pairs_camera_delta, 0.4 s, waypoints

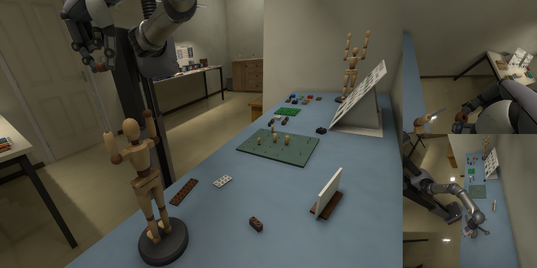R -152 -107 285, 12 92 36, -99 6 16, 5, tips 13 26 105, 13 51 106, 5 37 56, -8 35 49. Base. Camera 1143, -12 -91 -40

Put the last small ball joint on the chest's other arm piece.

position x=-20 y=+18 z=-8 rotation rx=+1.4 ry=+12.2 rz=+5.4 grip=-5 thumb thumb_x=+1 thumb_y=+7 thumb_z=-2 index index_x=+1 index_y=-7 index_z=-3 middle middle_x=+0 middle_y=+0 middle_z=+1 ring ring_x=+0 ring_y=+0 ring_z=+0 | base forward=+0 left=+0 turn_left=+0.0
